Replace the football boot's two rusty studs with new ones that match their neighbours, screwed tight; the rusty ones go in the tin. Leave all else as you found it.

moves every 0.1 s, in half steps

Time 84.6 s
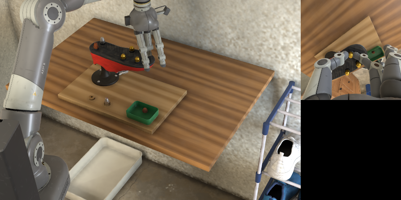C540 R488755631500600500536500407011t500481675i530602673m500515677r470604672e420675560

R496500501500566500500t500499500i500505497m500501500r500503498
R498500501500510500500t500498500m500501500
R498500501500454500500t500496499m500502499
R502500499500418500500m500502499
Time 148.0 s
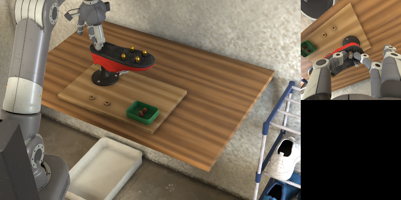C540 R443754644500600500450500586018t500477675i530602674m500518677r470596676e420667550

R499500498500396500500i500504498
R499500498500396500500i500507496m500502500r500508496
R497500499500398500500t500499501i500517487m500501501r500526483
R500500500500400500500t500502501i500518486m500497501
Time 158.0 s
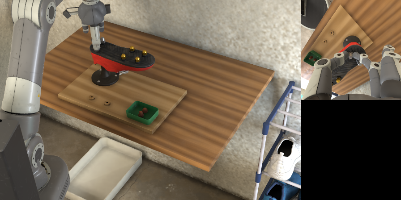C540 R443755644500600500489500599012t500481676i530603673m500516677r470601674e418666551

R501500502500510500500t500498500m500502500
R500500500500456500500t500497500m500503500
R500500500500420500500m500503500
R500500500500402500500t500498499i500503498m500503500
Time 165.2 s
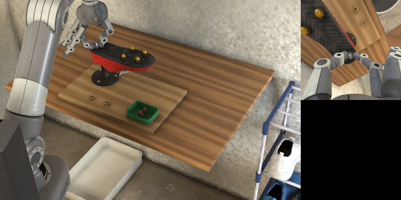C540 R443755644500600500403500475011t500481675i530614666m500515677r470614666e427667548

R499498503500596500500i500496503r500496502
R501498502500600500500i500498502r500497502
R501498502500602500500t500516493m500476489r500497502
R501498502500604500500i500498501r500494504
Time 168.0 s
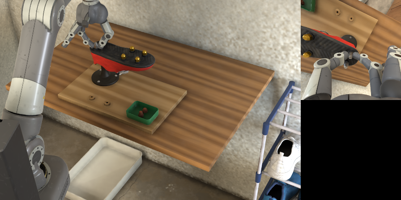C540 R442755644500600500405500531011t500481675i530611668m500515677r470611668e424667549

R500498500500604500500i500497502r500492505
R501498502499604498500r500492505
R501498502499602498500i500499501m500476489r500492505
R500498500502600499500t500513495m500482492r500495502
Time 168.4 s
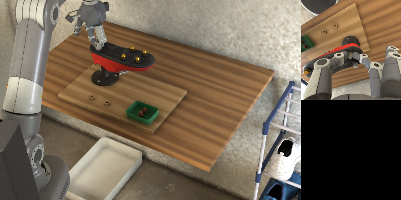C540 R443755644500600499456501590011t500481675i530608670m500515677r470601674e420667551

R502498499502588499500t500504499i500499500m500494498r500502499
R502498499500568500500t500499500m500501500r500506497
R500500500500538500500t500498500m500502500r500505497
R500500500500512500500t500497500i500506496m500503500
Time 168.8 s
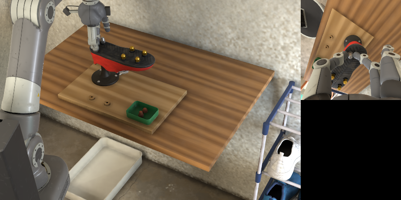C540 R443755644500600500505500600014t500479675i530602674m500517677r470603672e417667551

Ri500506497
hold
R500500500500496500500i500506496m500503500r500507496
R500500500500472500500t500499500i500510493m500503500r500512492
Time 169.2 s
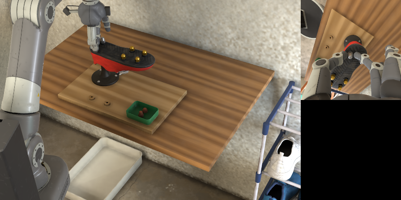C540 R443755644500600500506500600019t500477675i530607671m500519677r470606671e417667551

R500500500500442500500t500498500i500511492m500503500r500514491
R500500500500418500500i500509493m500502501r500512491
R500500500500404500500i500509493m500502501r500508493
R499500498500398500500i500507494r500504496
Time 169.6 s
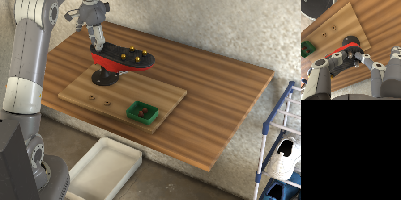C540 R443755645500600500450500587024t500475675i530619662m500523678r470619662e420667550

R499500498500396500500i500505495
R499498498500396500500i500503497r500505496
R500500500500398500500t500501500m500498500r500505495
R500500500500400500500t500504500m500495500
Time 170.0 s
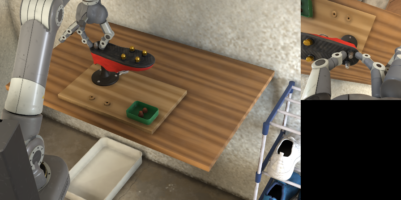C540 R442755644500600500403500524025t500475675i530624657m500523678r470621660e424667549

R500500500500402500500m500495500
R499500498500408500500t500504501m500495500
R499500498500422500500t500504501
Rt500503499m500494498
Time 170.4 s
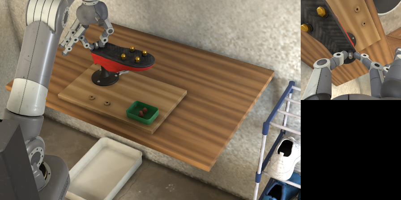C540 R442755644500600500410500456016t500479676i530624657m500518678r470619662e428667548

R500500500500520500500t500511495i500495505m500481492r500502498
R501500502500564500500t500517492i500493506m500473487r500498502
R501500502500588500500t500514494i500493506m500478490r500495504
R501498502500598500500t500513495i500490508m500480491r500494504
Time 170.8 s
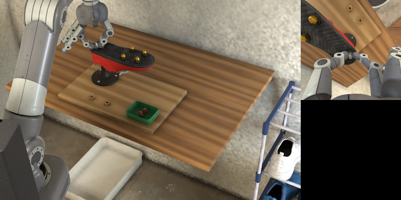C540 R442755644500600500400500493011t500481675i530616664m500515677r470616665e426667548

R500498500500602500500t500512496i500494505m500481492r500494504
R501498502500602500500t500511496i500495503r500494504
R501498502500602500500i500497502m500482493r500492505
R503498501500604500500i500496502m500483493
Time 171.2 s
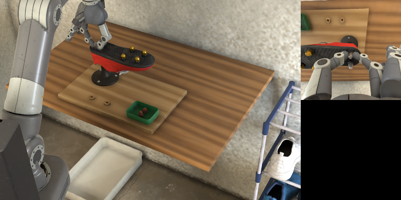C540 R442755644500600500424500565011t500481675i530609670m500515677r470608670e422667550

R502498499500604500500t500510496i500495503r500494503
R502500499500600500500t500508497i500497502m500488495r500497501
R502498499500586500500t500503499i500502499m500496498r500501499
R502498499500564500500t500499500i500504498m500501500r500504498
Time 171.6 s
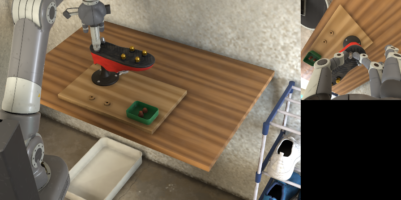C540 R443755644500600500489500599012t500480675i530606671m500516678r470602673e418667550

R500500500500510500500t500498500m500502500
R500500500500456500500t500497500m500503500
R500500500500420500500t500496500m500504500
R498500501500402500500m500503500
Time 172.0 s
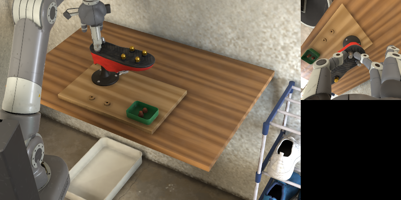C540 R443755644500600500468500595019t500477676i530609670m500519678r470606671e419667550

R497500499500398500500t500498500i500505496m500504500r500509494
R499500498499398498500i500506496r500514490
R500500500500396500500i500507494r500513490
R500500500500396500500t500502500i500512490m500499500r500511491
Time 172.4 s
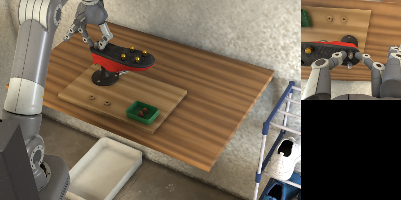C540 R442755644500600500410500543024t500475676i530614666m500523678r470618663e423667549

R502500499500400500500t500505500m500496500
R499500498500402500500
R499500498500408500500t500505500m500496500
R500500500500422500500t500501500m500499500
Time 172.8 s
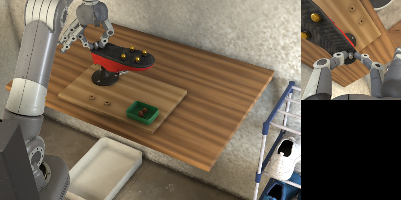C540 R443755644500600500405500469017t500479676i530624658m500519678r470624657e427667548

R500500500t500509497i500497502m500487495r500497503
R498500501500520500500t500516493i500493506m500475489r500493506
R500500500500566500500t500519491i500492506m500472486
R500498500500588500500t500517492i500492506m500475488r500492506
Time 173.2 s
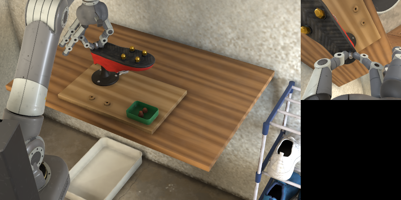C540 R443755644500600500403500475011t500481675i530618662m500515677r470619662e427667548

R500498500500598500500t500517493i500492506m500476489r500492506
R500498500500600500500t500516494i500492505r500492506
R501498502500602500500i500492505m500477490r500492505
R501498502500602500500t500515494i500492505m500478490r500492505
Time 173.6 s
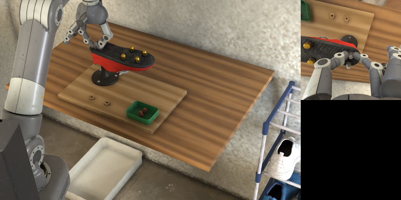C540 R443755644500600500413500550011t500482675i530608669m500516677r470609669e423667549

R501498502500602500500i500492505r500494504
R501498502500602500500t500514494i500492505m500479491r500493504
R501498502500602500500t500511496i500495503m500484494r500496502
R501498502500588500500t500504499i500501499m500495498r500501499
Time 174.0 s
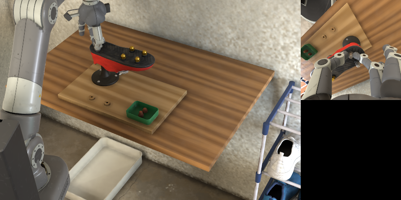C540 R443755644500600500474500597011t500481675i530599674m500516677r470601674e419667551

R500498500500564500500t500499500i500505497m500501500r500505497
R500500500500510500500t500498500m500502500
R500500500500456500500t500497500m500503500r500502499
R500500500500420500500m500503500
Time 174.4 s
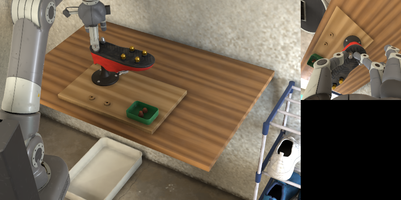C540 R443755644500600500485500599016t500478676i530604672m500518677r470605671e418667551

R500500500500402500500t500498499
R500500500500396500500
R499500498500396500500
R499500498500398500500t500499500i500504497m500501500r500503498
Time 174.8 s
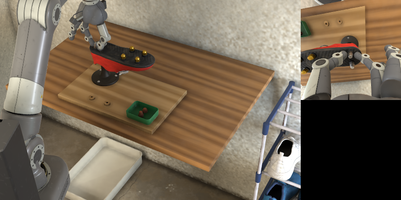C540 R442755644500600500420500560020t500477675i530604672m500520677r470606671e422667550

R499500498500398500500t500500501i500521485m500500501r500519486
R500500500500400500500t500503501m500497501
R500500500500400500500
R502500499500408500500t500505500m500496500
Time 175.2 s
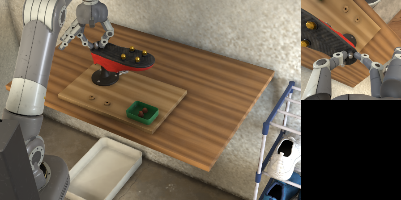C540 R442755644500600500401500486018t500478676i530624658m500519678r470623658e426667549

R501500497500422500500t500504499i500500499m500494498
R500500500500462500500t500510496i500496503m500482493r500497502
R498500501500520500500t500516493i500493506m500474488r500493506
R500500500500564500500t500513494i500492506m500479490r500493506
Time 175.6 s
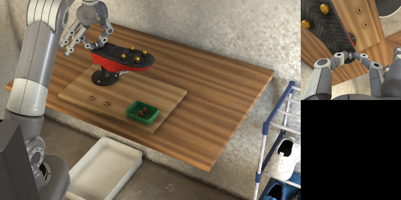C540 R443755644500600500410500455012t500481675i530622659m500516678r470622660e427667548

R500500500500588500500t500513495i500492506m500480491r500492506
R501498502500600500500t500512496i500492506m500482493r500492506
R501498502500602500500i500492505r500492506
R501498502500596500500t500507498i500497502m500489496r500497502
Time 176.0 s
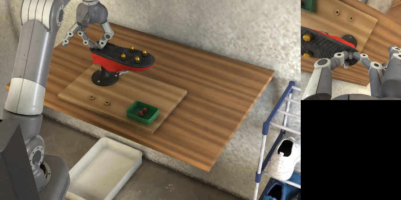C540 R442755644500600500405500532011t500481675i530611668m500516678r470612668e424667549

R501500502500582500500t500501499i500503498m500498499r500503498
R501500502500560500500t500499500i500506496m500501500
R500500500500530500500t500498500m500502500
Rt500497500m500503500
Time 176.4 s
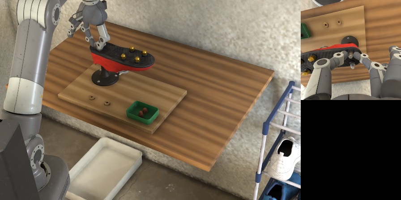C540 R443755644500600500429500571016t500479676i530614665m500518678r470614666e421667550

R500500500t500497499m500503499
Rt500497499r500501499
Rt500498500i500504497m500503500r500505496
R500500500500490500500i500507495m500503501
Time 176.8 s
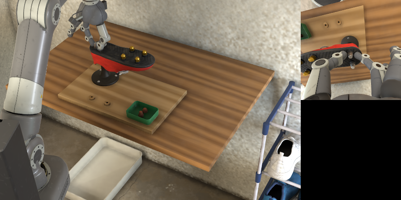C540 R443755644500600500429500571022t500476675i530615664m500521677r470614666e421667550

R500500500500464500500i500508494r500509493
R502500499500436500500r500505496
R502500499500416500500i500503497r500505495
R500500500500406500500t500499500
